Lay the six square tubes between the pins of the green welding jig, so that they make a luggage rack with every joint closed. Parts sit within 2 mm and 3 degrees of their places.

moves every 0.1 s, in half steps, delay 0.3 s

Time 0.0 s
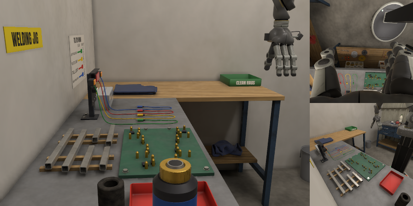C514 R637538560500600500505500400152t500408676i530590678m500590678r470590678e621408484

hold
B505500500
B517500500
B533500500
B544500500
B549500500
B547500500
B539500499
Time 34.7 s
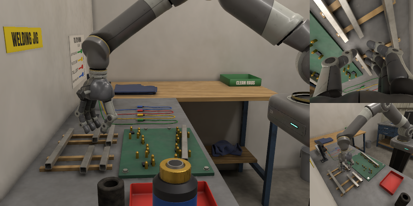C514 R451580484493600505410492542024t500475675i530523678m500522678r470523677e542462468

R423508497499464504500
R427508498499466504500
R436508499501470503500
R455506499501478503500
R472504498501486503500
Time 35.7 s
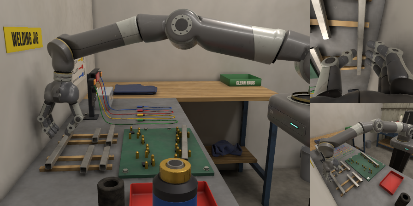C514 R420582483488599499401488494024t500475675i530523678m500522678r470523677e524498467

R500568500
R500564500
R499534502
R502512501
hold
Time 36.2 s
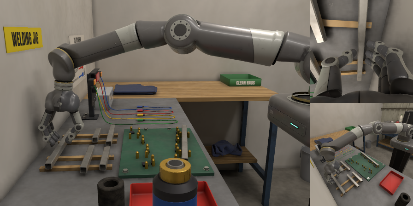C514 R420592483489599499401489494024t500475675i530523678m500522678r470523677e524501467

hold
hold
Rt500503500i500496500m500497500r500497500
Ri500495500m500496500
Rt500503501i500495500r500496501
Rt500503501i500495500m500496501r500496501
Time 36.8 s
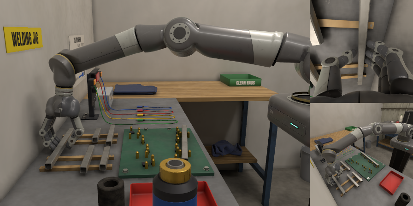C514 R420594483488599499401488494024t500475675i530523678m500522678r470523677e523503468

R500500500t500504500i500501500m500501500r500496500
Rt500503499i500498499m500499499r500498499
Rt500510496i500494498m500495498r500495498
Rt500517493i500489497m500491497r500491497
R500498500t500517492i500489496m500491497r500491496
R500490500t500518492m500491497r500490496
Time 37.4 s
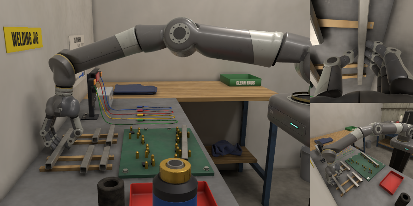C514 R420594483488599499401488494017t500479676i530518678m500519678r470519678e523503467

R500478500t500517493
R500462500499498502500
R504452501
R523454501500496500500
R545466501501494498500
R562474500500494500500
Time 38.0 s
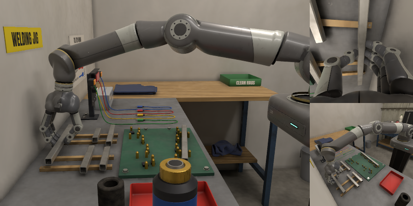C514 R420589483487599499401487493015t500480675i530517678m500518678r470518678e524501468

R575482502498496499500e551408531
R584486503498496499500e554416531
R593490504500494500500e558418524
R602494502501494498500e562422519
R607496501499494497500e561428516
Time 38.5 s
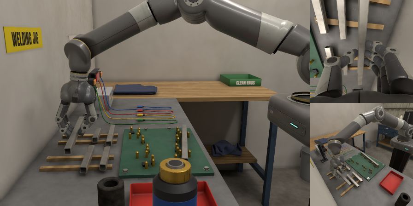C514 R436582484487599498401487489015t500480675i530517678m500518678r470518678e533478473

R609498502499494497500
R609502502499494497500
R606504503498494499500
R596508503498494499500
R584514503499496497500
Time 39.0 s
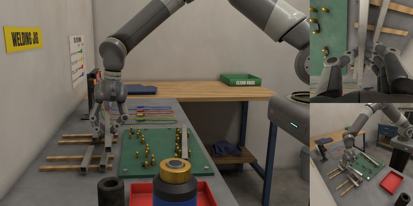C514 R464581485487599499402487483015t500480675i530517678m500518678r470518678e551456478

R559514501499496497500
R536510500
R516504501
R504500501499500497500
hold
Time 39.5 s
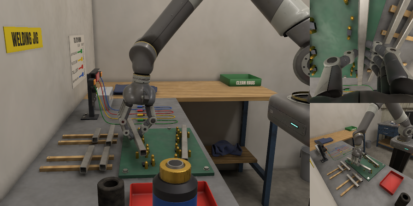C514 R486585485487599498403487478015t500480675i530517678m500518678r470518678e564446479

hold
R499506502
R499516502
R500522500
R501522498
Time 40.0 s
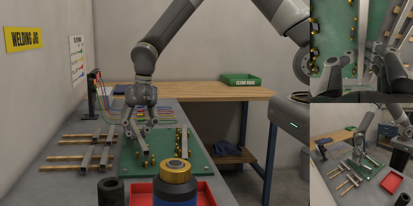C514 R487585485489599497403488478015t500480675i530517678m500518678r470518678e564446479

R500522500
R500520500
R500512500
hold
hold
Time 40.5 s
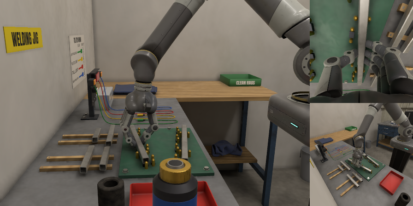C514 R487592485489599497403488478015t500480675i530517678m500518677r470518677e561449481

R500502500t500513495i500492497m500493498r500493498
R500500500t500505498i500497499m500498499r500498499
Rt500499500i500501500m500501500r500501500
R500498500t500498500i500502500m500502500r500502500
R500488500t500497500i500503500m500503500r500503500
R500478500t500497500i500503500m500503500r500503500
R500464500500502500500
R498456503501506498500i500503500m500502500
R483456515502508497500t500499500r500501500
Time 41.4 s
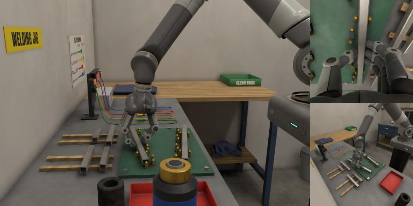C514 R487592485489599497403488478020t500477675i530520678m500520678r470520678e561449481

R467464528501508496500m500501500r500501500
R449478548501508496500t500499500m500501500r500501500
R437488559501508496500r500501500
R430496562499508497500
R430500562499508497500e460556529
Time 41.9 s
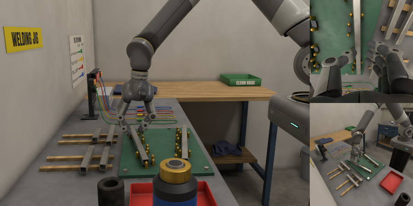C514 R484581488490600499402490483025t500475676i530524678m500523678r470523678e563446479

R438506557501508498500e460558524
R447510551501508498500
R461512537
R476510522503502499500
R489506509
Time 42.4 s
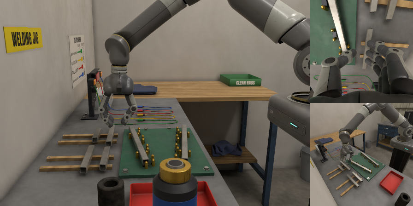C514 R466580505494600499401494491026t500474676i530524678m500524678r470524678e552460485

hold
hold
hold
R499536502
R499568502499502502500
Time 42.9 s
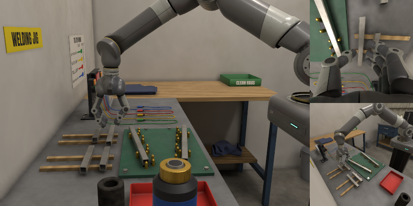C514 R460582511495600500400495493026t500474676i530524678m500524678r470524678e547467487

R500562500
R500534500500500500500
R501514498
hold
hold
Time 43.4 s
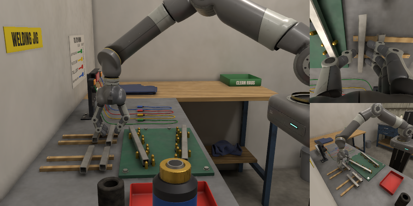C514 R459592511495600499400495495026t500474676i530524678m500524678r470524678e545472488

hold
Rt500503500i500496500m500497500r500496500
Rt500504500i500495500m500496500
Rt500504500i500495500m500496500r500495500
Rt500504500i500495500m500496500r500495500
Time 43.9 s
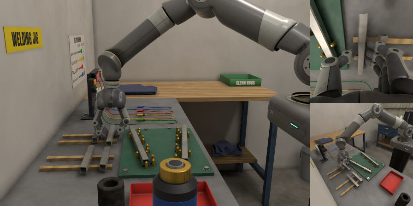C514 R459594511495600500400495494026t500474676i530524678m500524678r470524678e544473488

Rt500504500i500496500m500496500
Rt500503499i500498499m500499500r500499499
Rt500510496i500495498m500496499r500495498
Rt500517493i500491496m500492497r500491497
Rt500518492i500490496
R500490500t500518493i500489497m500491497r500490497
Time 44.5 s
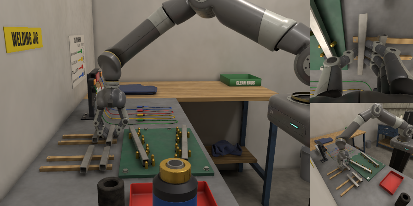C514 R459594511495600500400495494017t500478676i530518678m500519678r470519678e544473488

R500478500500502500500
R500462500500510500500i500490496
R503454499500518500500t500517493r500490496
R512462500500526500500
R522474503500534500500
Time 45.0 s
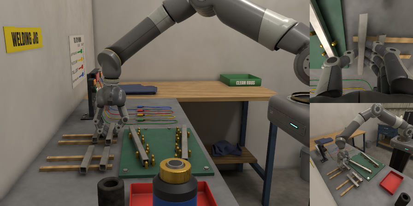C514 R459591511495600500400495496015t500480675i530517678m500518678r470518678e545472488

R532480506500538500500
R539478506500538500500
R543482507498538499500
R545490508498538499500
R545496508501538498500
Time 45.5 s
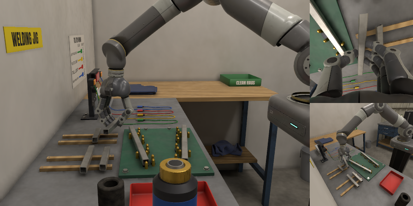C514 R465583512494600501403494525015t500480675i530517678m500518678r470518678e549464484

R543498507501536498500e519476493
R542498506500536500500
R544500510500538500500
R545498508500538500500
R543498507500536500500
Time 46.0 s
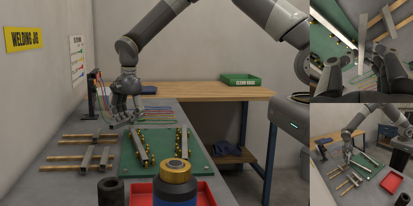C514 R477581514496600503419494558015t500480675i530517678m500518678r470518678e555455482

R543498507498536499500
R543498507498538499500
R544500510501538498500
R543502507501538498500
R543506507500538500500
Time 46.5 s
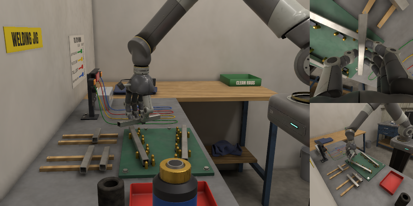C514 R490581517497600504445495584015t500480675i530517678m500518678r470518678e559450479

R542508509500536500500
R541510508500534500500
R534512506501530498500
R527510503501522498500
R515506503500512500500
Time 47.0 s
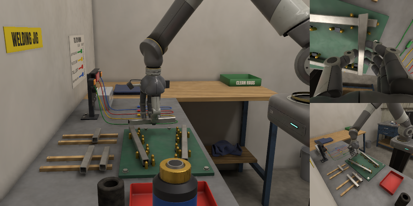C514 R502583519498600505479495598015t500480675i530517678m500518678r470518678e562446476

R509502501500506500500
hold
hold
hold
R500506500
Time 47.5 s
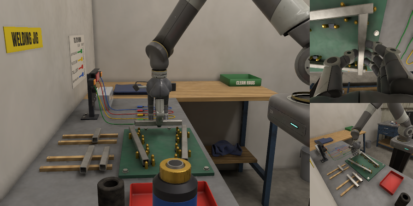C514 R507585520499600506494494600015t500480675i530517678m500518678r470518678e563445475

R498514499499502497500
R498522499
R498524499500500500500
R500524500
R503522499
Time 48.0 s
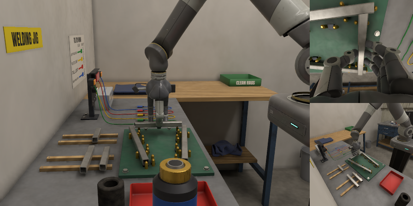C514 R506587520501600506494495600015t500480675i530517678m500518678r470518678e561446475

hold
R500502500
hold
hold
Rt500508497i500495498m500495498r500495498
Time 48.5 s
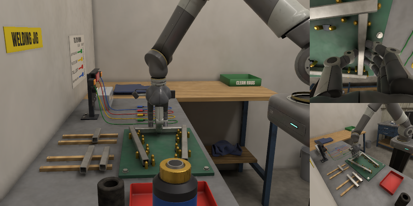C514 R507592520500600506494494600014t500480675i530517678m500518678r470518678e559449477

Rt500500499i500499500m500499500r500499500
R500498500t500499500i500501500m500502500r500501500
R500496500t500498500i500503500m500503500r500503500
R500488500t500497500i500504500m500504500r500504500
R500476500500498500500
R500464500500490500500
R499460497500482500500i500502500m500502500r500502500
R488466485500474500500t500499500i500502500
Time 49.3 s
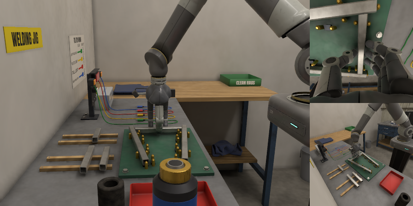C514 R506590520500600506494494600022t500476675i530521678m500521678r470521678e559448476

R475478472500466500500
R460482459498462499500e502496497
R450482448498462499500e497500493
R448486444500462500500
R446492440500462500500
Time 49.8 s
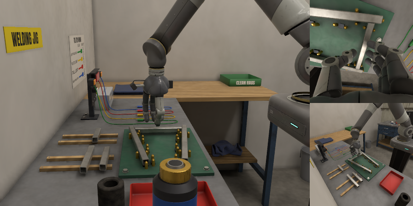C514 R503582515499600506470494595026t500475675i530524678m500524678r470524678e564444474

R446498440500462500500
R446500443500462500500
R446500443499462502500
R446500443499464502500
R448500444500464500500
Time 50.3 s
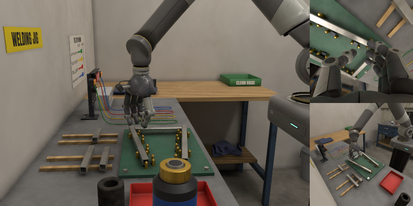C514 R488579499497600505438495578026t500474675i530524678m500524678r470524678e560445471

R446500443500462500500
R448500441500462500500
R446498443499462502500
R448500444499462502500
R446502443499462502500
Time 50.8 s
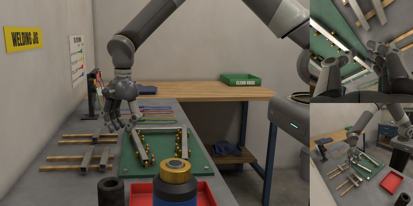C514 R473579483496600503414495550026t500474675i530524678m500524678r470524678e554449468

R446506443500464500500
R448506441500464500500
R452508449500466500500
R458508455499470502500
R469508467499478502500
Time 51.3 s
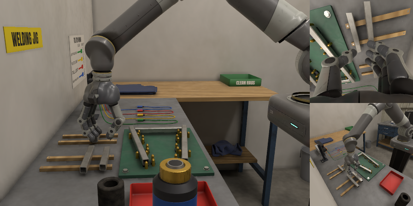C514 R458580467495600501401495516026t500474675i530524678m500524678r470524678e545456465

R481504478499486502500
R492502490
R498500499500498500500
hold
hold
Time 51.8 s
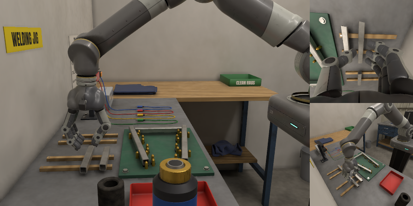C514 R449582458495600499400495494026t500474675i530524678m500524678r470524678e539464462

R500538500e491518511
R500570500
R500564500
R500536500
R503514499
